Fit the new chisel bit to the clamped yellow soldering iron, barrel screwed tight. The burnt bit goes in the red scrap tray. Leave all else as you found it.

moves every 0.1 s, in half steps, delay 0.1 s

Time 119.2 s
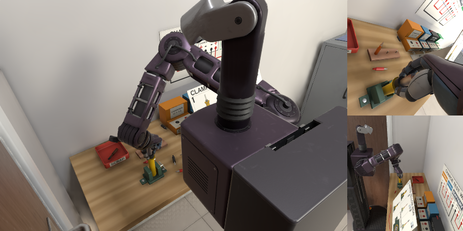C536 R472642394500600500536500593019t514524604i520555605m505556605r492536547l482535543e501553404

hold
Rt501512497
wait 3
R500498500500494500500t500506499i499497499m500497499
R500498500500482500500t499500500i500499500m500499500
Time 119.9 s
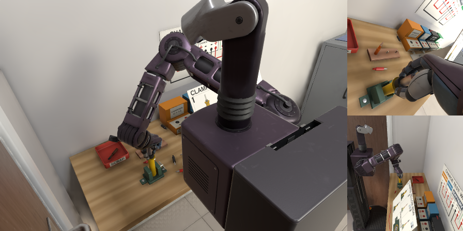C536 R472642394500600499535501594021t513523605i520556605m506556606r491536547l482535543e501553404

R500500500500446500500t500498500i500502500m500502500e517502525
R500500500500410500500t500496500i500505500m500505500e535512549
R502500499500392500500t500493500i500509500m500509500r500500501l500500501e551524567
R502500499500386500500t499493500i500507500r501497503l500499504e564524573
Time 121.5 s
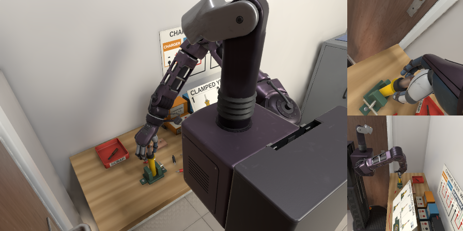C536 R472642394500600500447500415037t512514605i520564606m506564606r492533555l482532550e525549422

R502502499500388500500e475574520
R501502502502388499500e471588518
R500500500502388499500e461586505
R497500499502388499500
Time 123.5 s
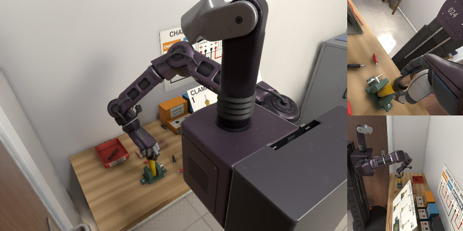C536 R472642394500600500581500441037t512514605i520564606m506564606r492533556l482532550e505563414

R500500500500506500500
R500500500500512500500t500514499i500487499m500486499e510510513
R499498498500518500500t501510497i499495498m499497498
R500500500500526500500t503527489i497487495m499490494r500500498l500501498e522516524
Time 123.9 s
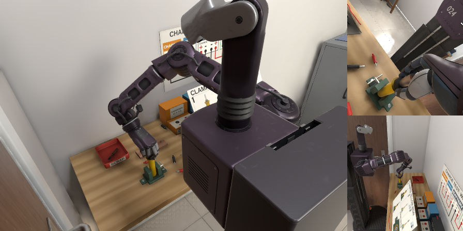C536 R472642394500600500577500436020t512521606i521555606m506554607r492533556l482532550e507564416

R500500500500540500500t507541477i496480491m499482489l501500498e531514531
R502498499500570500500t508542475i496477490m499481489r500500497l501500498
R503498498501598502500t509542475i496475489m498477488l501501498e567496548
R503498498501616502500r500500498l501500498
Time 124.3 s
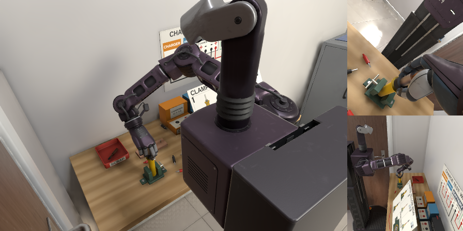C536 R471642394500600500556500417017t509525604i521554605m508555605r492533553l482533548e512566421

R502498496500616500500t513542474m497476487r500500498l500500498
R500498496500598500500m499478488r500500498l500500498
R498498497500578500500
R498498497500568500500t514543473r500500498l500501498
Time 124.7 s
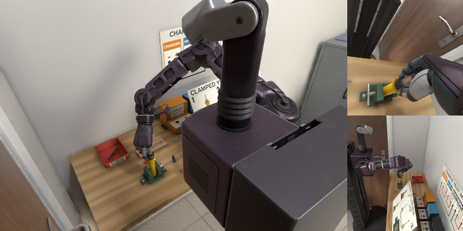C536 R472642394500600501483501401017t508524604i520554605m504554605r492533551l482533545e526562428

R501498497500564500500
R501498497501562502500
R500498496501562502500r500501498l500501499
R501498494500562500500
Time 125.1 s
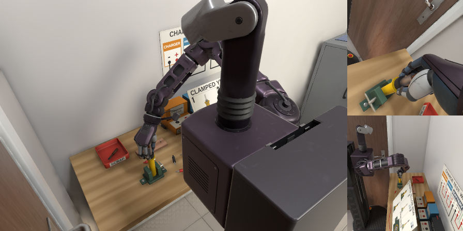C536 R472642394500600500441500420017t510524604i520554606m504554605r492533549l482534544e531555428

R501498494500564500500
R501498494502564499500
R501498494502564499500t511543473i496474488m500479489r500501499
R499498494500562500500
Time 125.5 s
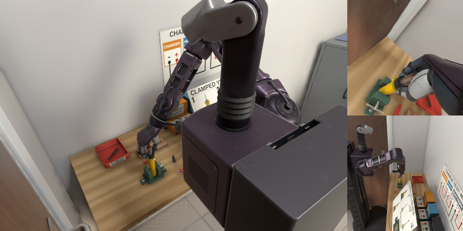C536 R472642394500600500409500459017t510524604i520555606m504554605r492534548l482535543e528544421

R500498496500562500500e474482474
R500498496502562499500e480494486
R499498494502564499500t512542474i495475488m500480489r500501500e485508498
R499498494502564499500e488520507
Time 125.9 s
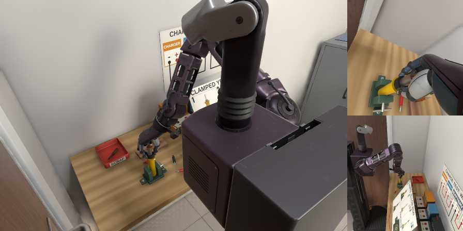C536 R472642394500600500400500502017t510524604i521554606m504553605r492535547l482535543e524543418

R499498494499562498500t512541475e493532516
R498498492499562498500e491546520
R498498492502562499500e486558523
R499498494502562499500e478554514
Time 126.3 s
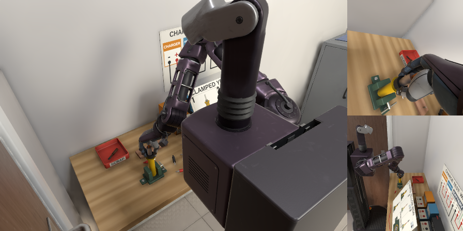C536 R472642395500600500411500546017t509524604i522554605m506554605r492536547l482535543e522552422

R499498494499564498500
R499498494499564498500t516540476i495477489e459514478
R500498496500560500500e455502469
R500498496500548500500
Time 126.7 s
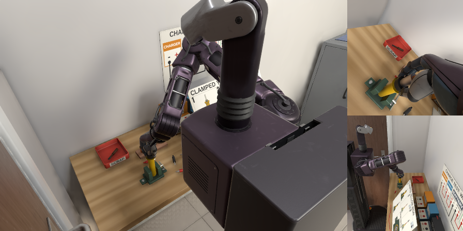C536 R472642394500600499439501579016t504525603i520553605m507555606r492536547l482535543e515557419

R501498497500534500500t521541475m497478488e480514491
R502498499500496500500t522542473i497477489m497477487e503498501
R503498498
hold
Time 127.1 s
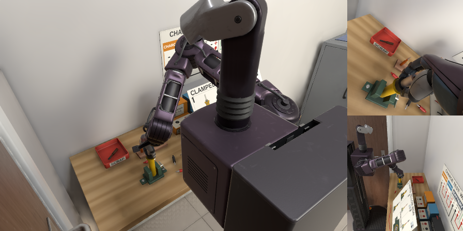C536 R471642394499600500451500587015t502526603i520552605m506554605r492536547l482535543e513557419

Ri495476488
hold
Rt518536481i495480491m499481491
R501498497500496500500t508515496i498492497m499492497
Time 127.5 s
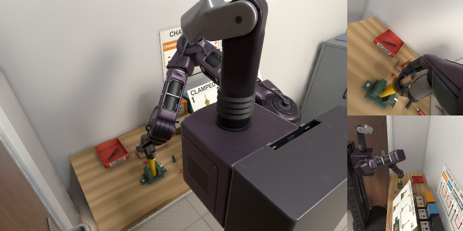C536 R472642394499600500447500585015t504525603i521552605m507554605r492536547l482535543e513557419

R501498497500490500500t500499500i501501500m499501500
R500498496500486500500t500497500i501503500m497503500
R501498497500486500500t500496500i501504500m499504500
R501500497500488500500t505485500i501515500m499515500r500498502l500499503
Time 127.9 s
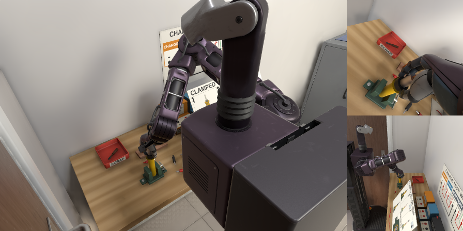C536 R472642394499600500441500581021t504523604i522555605m506557606r492536547l482535543e515556419

R499500498500490500500t506482500i499519499m500518499r500498505
R499498498t506487501i498513500m500511500r500498505l500499505
R499494498t504494501r500500503
R501476497t503499500m500499500r500500502l501499503
